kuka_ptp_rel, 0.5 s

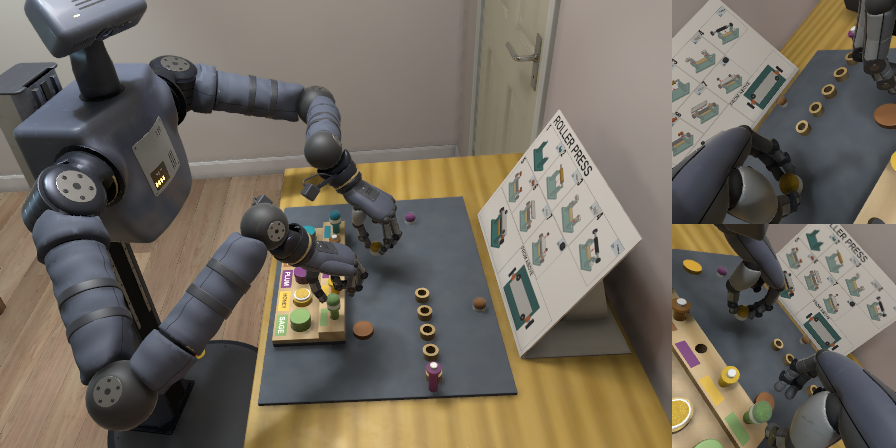R joints 46 49 -41 124 56 -81 25, 488 -167 118, 0 0 -100, 86 52 0, 35, tips 14 22 124, 24 72 126, 6 72 125, -10 41 62, -22 40 56. L joints 68 24 -74 106 40 -84 62, 537 3 88, 0 0 -100, -97 25 0, 17, tips 15 -30 124, 23 -62 125, 6 -63 125, -10 -42 56, -22 -41 51. Torso joints 656. Base. Camera 679 -892 848, -19 77 -61, 98 17 -9

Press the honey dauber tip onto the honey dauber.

R: PTP_REL {A1 6.55, A2 -2.23, A3 1.56, A4 -21.32, A5 9.57, A6 3.54, A7 -21.70}
R: SET_index({index_x -1.1, index_y -0.9, index_z 0.0})
R: SET_ring({ring_x 0.1, ring_y 0.3, ring_z 2.0})
R: SET_little({little_x -0.7, little_y 0.1, little_z 2.5})
L: PTP_REL {A1 2.18, A2 -6.48, A3 0.01, A4 2.11, A5 2.08, A6 -3.05, A7 -0.99}
L: GRIP(2.3)
L: SET_ring({ring_x -0.1, ring_y -1.3, ring_z -0.3})
